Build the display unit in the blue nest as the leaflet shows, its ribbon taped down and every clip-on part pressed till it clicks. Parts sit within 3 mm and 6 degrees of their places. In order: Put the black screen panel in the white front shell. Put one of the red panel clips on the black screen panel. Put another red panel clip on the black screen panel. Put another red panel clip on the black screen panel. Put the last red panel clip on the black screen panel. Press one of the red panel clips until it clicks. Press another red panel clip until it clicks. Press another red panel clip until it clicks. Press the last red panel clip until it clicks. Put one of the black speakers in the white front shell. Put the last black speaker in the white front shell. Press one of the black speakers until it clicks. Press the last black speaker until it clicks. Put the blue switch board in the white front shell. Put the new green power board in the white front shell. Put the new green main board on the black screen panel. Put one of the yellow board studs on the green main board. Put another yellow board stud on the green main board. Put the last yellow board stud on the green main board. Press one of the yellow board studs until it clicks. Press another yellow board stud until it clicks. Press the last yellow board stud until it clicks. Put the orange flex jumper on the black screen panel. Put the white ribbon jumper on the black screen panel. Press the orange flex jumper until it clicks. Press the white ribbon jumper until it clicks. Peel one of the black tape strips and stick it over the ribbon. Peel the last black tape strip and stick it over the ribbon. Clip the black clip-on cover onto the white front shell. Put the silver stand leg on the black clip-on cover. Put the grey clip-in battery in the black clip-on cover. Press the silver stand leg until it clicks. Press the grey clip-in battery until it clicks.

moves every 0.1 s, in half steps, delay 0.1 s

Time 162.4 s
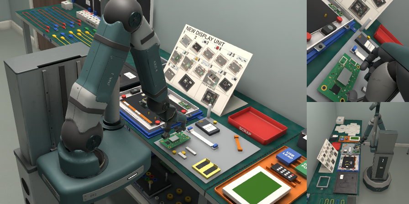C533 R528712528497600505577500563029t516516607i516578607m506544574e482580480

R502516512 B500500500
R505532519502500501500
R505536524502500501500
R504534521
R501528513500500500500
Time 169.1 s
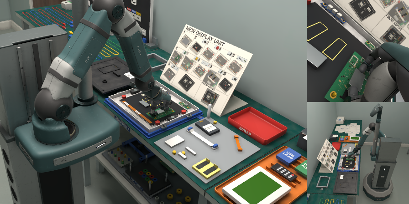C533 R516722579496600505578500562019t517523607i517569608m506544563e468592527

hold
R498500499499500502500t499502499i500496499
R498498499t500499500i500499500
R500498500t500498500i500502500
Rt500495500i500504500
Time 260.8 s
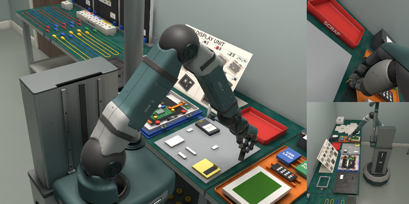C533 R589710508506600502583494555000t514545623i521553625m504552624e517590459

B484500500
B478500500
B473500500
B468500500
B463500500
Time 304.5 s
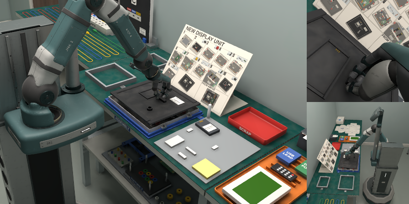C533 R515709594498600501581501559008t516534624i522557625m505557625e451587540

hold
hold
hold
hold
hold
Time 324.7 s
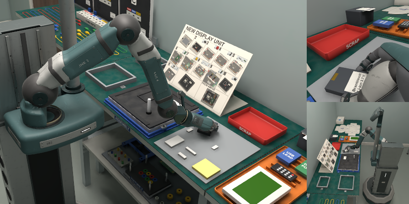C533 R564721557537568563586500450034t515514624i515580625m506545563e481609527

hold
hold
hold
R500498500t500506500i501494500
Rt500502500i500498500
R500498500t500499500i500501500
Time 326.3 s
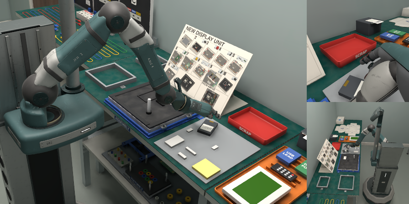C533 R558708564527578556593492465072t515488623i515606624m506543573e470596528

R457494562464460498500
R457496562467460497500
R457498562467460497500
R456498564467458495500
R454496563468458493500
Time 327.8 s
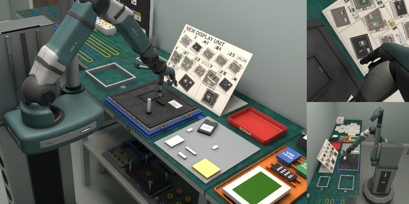C533 R523708608518598491557497582072t515488623i515606624m506543574e454593547

R483508521493486497500
R492502508498496499500
hold
hold
hold
R500500500
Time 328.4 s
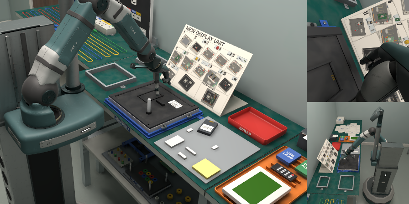C533 R520709612521597489549500587072t515488623i515606624m506543574e454593549

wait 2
R500500500 B505500500
B515500500
B528500499
B539500499
B548500500
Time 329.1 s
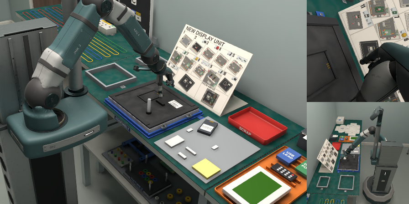C533 R527709603521597488549500587072t515488623i515606624m506543574e461593540

B556500500
B561500500
B563500499
B563500499
B560500499
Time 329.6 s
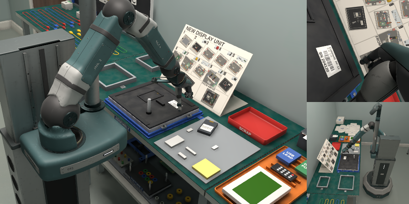C533 R547709577520597488549500587072t515488623i515606624m506543574e481593514

B555500500
B547500500
B537500500
B526500500
B514500500
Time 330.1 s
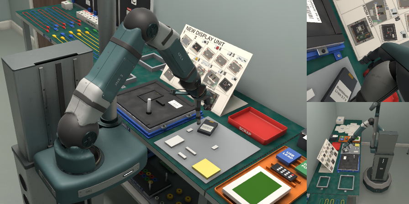C533 R561709558520597489549500587072t515488623i515606624m506543574e495593495

hold
hold
hold
hold
hold
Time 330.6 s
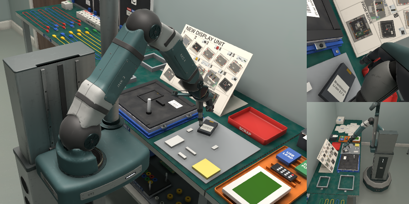C533 R562709557520597489549500587072t515488623i515606624m506543574e496593494

hold
hold
hold
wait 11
R500514500
R499528502
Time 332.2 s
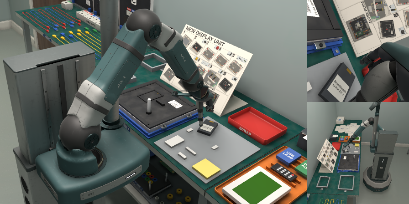C533 R562709557521597489549500587072t515488623i515606624m506543574e496594495

R501520503
hold
R498500499
hold
hold
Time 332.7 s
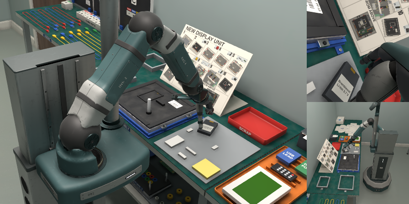C533 R562713557520597489549500587072t515488623i515606624m506543574e497595496

hold
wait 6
R502502501
R510518502
R518534503
R514538502
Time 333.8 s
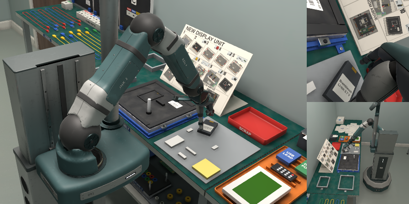C533 R564717558521597488549500587072t515488623i515606624m506543574e500598498

R504532500
R498518499
hold
hold
hold
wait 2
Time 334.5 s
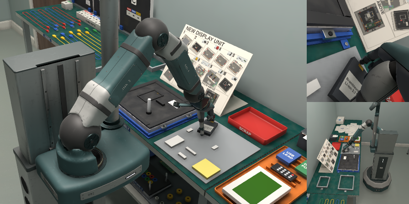C533 R564721558521597488549500587072t515488623i515606624m506543574e501601499

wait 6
Rt500511502i500490502
hold
Ri500491501
Rt500501500i500499500
Rt500505501i500494501m500500499
Rt500511502i500489502m500500497
Rt500515502i500485502
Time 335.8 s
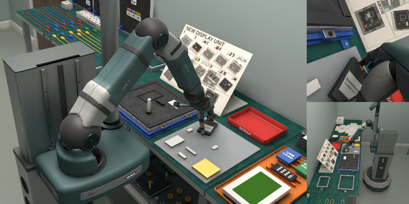C533 R564721558521597488549500587059t515496624i515597625m506544573e501601499

Rm500500497
R500494500t501515501m500500497
R500478500m500500497
R502460494501500498500m500500497
R508442480501504498500
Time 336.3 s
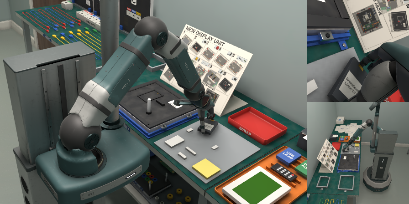C533 R565717558521597488549500587058t515497624i515597625m506544569e500598497

R517442453500508500500i501485502m500500497
R531456415499516502500
R544474384499524502500m500500497
R552488370500526500500
R553496366500528500500t500514501m500501498
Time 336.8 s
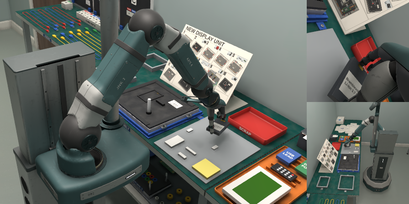C533 R573707534519597485563500577058t515497624i516597626m506544565e498590484

R553498366500528500500
R547500377500526500500
R537500401498520499500
R526500431498514499500
R515500463
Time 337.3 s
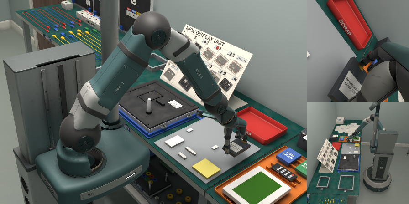C533 R584707506515597482578500563059t515497624i516596626m506545564e501588474

hold
hold
hold
hold
hold
B497500500
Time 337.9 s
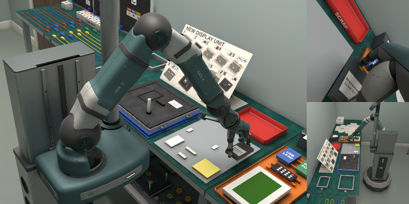C533 R584707505515597481578500562059t515497624i516596626m506545564e502588473

B491500500
B483500500
B475500501
B468500501
B461500501
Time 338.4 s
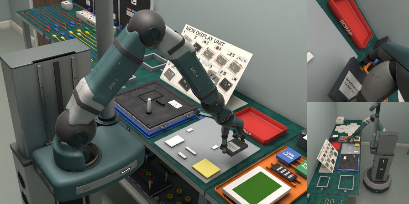C533 R579707512515597481578500562059t515497624i516596626m506545564e498588479

B455500501
B450500501
B444500501
B439500501
B436500501
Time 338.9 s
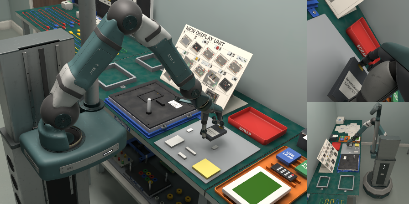C533 R560707537515597481578500562059t515497624i516596626m506545564e478588505

B433500501
B431500501
B430500501
B430500501
B429500501
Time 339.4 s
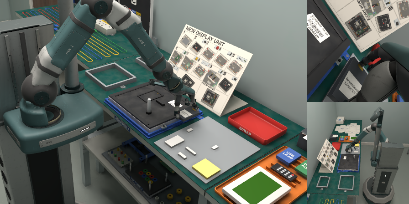C533 R537707567515597481578500563059t515497624i516596626m506545564e455588535

B430500501
B433500502
B436500502
B440500501
B444500501
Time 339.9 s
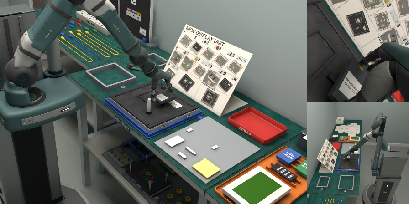C533 R515707596515597481578500563059t515497624i516596626m506545564e432588564

B449500501
B455500501
B461500500
B468500500
Rt501515502i500486502m500501499 B475500500
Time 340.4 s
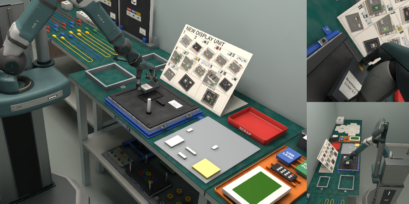C533 R500707615515597481578500563059t515497624i516596626m506545564e418588583

B482500501
B490500500
hold
hold
hold
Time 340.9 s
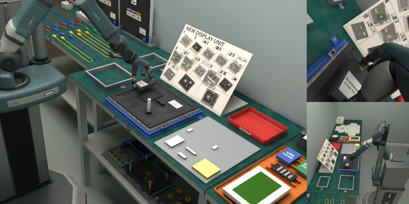C533 R497707619515597481577500563059t516497625i516597626m506546563e415588587

hold
R515504476497502497500
R532508451496504494500
R537508444494504493500
R531506453496504494500
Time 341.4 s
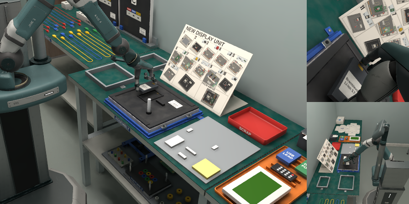C533 R502708611518596479579499562059t516497625i516597626m506546563e418590584

R518504473497502497500
hold
hold
hold
R501510498499500502500t499514501i500486501
R500522500498500504500
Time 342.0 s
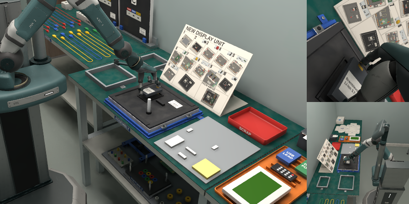C533 R505709608519595477579499561059t516497625i516597626m506546563e420591583

R500526500498500504500
R500522500
hold
R498504499
hold
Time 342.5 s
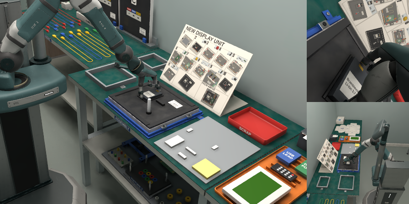C533 R505714608518596477579500561060t514496624i515597625m506546563e422593584

hold
Rt501511501i501490501
R500502500t500504501i500497501
Rt500499500i500501500
Rt500497500i500503500
R498500499t500495500i500505500
R498496499t501492498i501509498m500499505
R500482500i501508498m500498507
R500462500t501498499i501503499m500498507
R499434497m500499507
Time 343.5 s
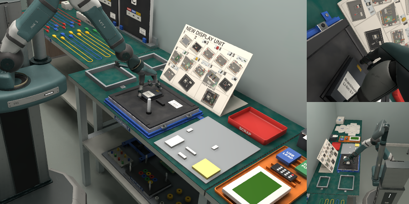C533 R505710608517596476579501561073t515487623i516607623m506544569e420591583

R497414492501502503500i500499500
R487412468504516511500
R478424440510530517500
R468450412514544523500m500500501
R462478396516554529500
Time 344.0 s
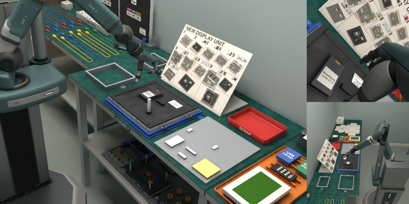C533 R500690596502598481590507544072t515488623i516606623m506543574e406581576

R462494392515558531500
R465502395514556528500
R469510415510546522500
R479514438507532514500
R489516465503518508500
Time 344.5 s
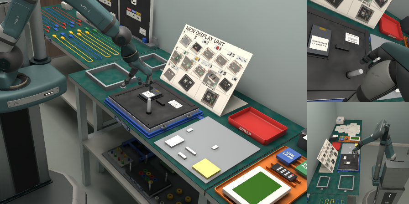C533 R490690574476597499597524503072t515488623i516606623m506543574e404580569

R497514486
R501512494
R499512497
R494518498500500504500
R491526496500500509500
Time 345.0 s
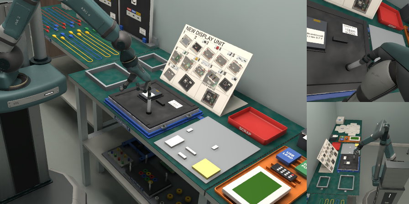C533 R489694572474596500596526500072t515488623i516607623m506543574e406581568

R485534494499500513500i500498501
R481544494500500515500
R485546494499502517500i499494502
Ri500491503
R492542492499500522500i500489504
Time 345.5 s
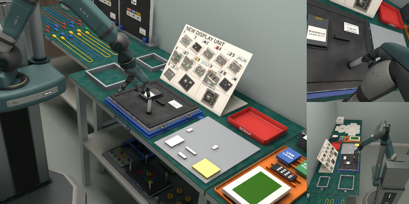C533 R487695573476597500597524500075t515488623i515612621m506543574e406581568

Ri500488504
Ri501487505
Ri501486505
Ri501485505
R492536492500502524500i501484505
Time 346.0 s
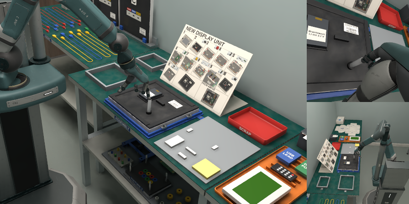C533 R488695572476597500597524501074t515488623i515611622m506543574e405581568

R502514496500500515500i501483505
R510490502499498506500i501483505
R509468519499496506500i501485504
R506450542499490506500i500498501
R505464574499482506500i500509498
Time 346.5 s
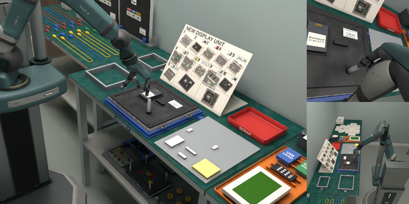C533 R490689577476597499597524504066t515488623i516594627m506543574e403580570

R508490602500478504500i500511497
R508514608501478503500
R506532598500480500500i500504498
R502552571500486500500
R501568544500492500500
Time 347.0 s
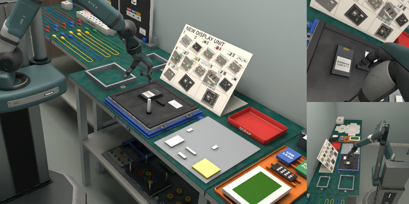C533 R492694601475596494594526522069t516488623i516602625m506543574e409583578

R499566522501496498500t501499500
R499552508t500499500
R498532504
R499518502
R500512500
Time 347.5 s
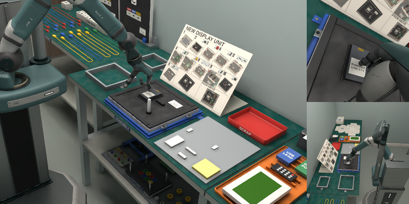C533 R492706604475597494594526524070t515487623i516601625m506543574e416588580

R498514499
R496520498498500504500
R493526495498500510500
R491532492497502512500i500505498
R490544489495502515500i500505498
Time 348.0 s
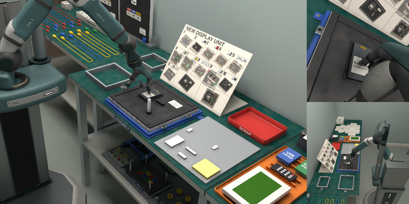C533 R491708603474596493593527524070t515487623i516602625m506543574e418589581

R491546490i500505498
R491546490i499506498
hold
Ri500506498
Ri500506498
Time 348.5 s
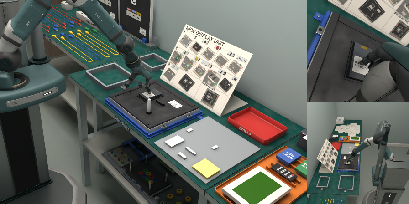C533 R490708603477597494594524524071t515487623i515605624m506543574e417589581

hold
R498544490494502524500
Ri501505498
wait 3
Ri501507497
hold
hold
Ri501508497
R496542489
hold
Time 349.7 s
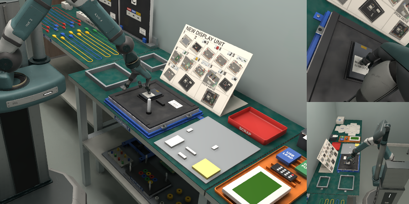C533 R490708603477597494594524524072t515487623i515605624m506543574e417589581

hold
Ri502507497
hold
R503528493495500517500i502507496
R507504499497500507500i501508496
R510472502498500504500i501509496
R506434501i501509495
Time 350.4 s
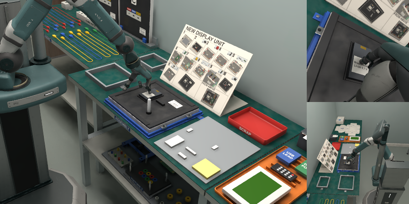C533 R492706604477597494594523524073t515487623i516608623m506543574e415587580

R499408497i500501500
R501402498i499497501
R504406491499502502500
R507410475501506498500i499497501
R515426450501510492500
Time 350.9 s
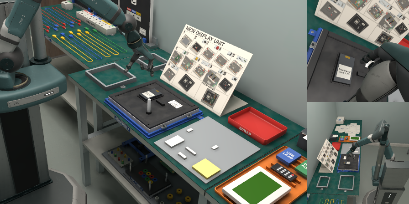C533 R492681601477597495595524522072t515487623i516606623m506543574e403580576

R524450423503516488500
R530474404502522486500
R534490395501524483500
R534500391501522483500
R534502391499522482500
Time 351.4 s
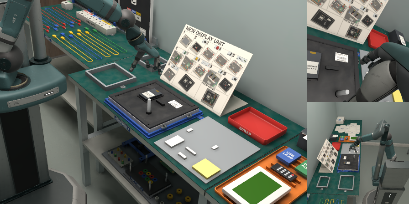C533 R501673577490599500599510504072t515487623i515606624m506543574e399578569

R532502401499520482500
R524502419499516487500
R515502445500510491500
R507502475
hold
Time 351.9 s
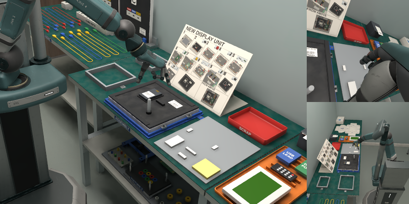C533 R507673560500600500600500491072t515487623i515606624m506543574e401579565

hold
hold
hold
hold
hold
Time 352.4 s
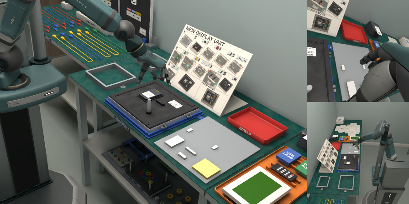C533 R507673560500600500600500491072t515487623i515606624m506543574e401579565

hold
hold
hold
hold
hold
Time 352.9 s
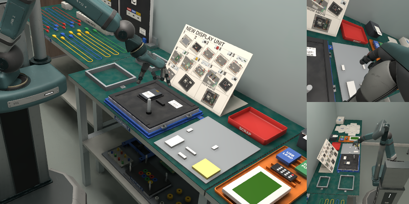C533 R507673560500600500600500491072t515487623i515606624m506543574e401579565

done
